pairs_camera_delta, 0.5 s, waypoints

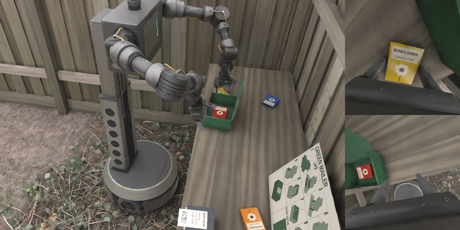R 154 33 1488, 30 65 70, -28 76 -58, 70. L 317 -140 1919, -1 76 65, -89 29 -35, 87. Base. Camera 1948, 1 -76 -65

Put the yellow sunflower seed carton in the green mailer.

R: position x=-1 y=-1 z=+0 | L: position x=+0 y=-1 z=+1 grip=-3 | base forward=+0 left=+0 turn_left=+0.0
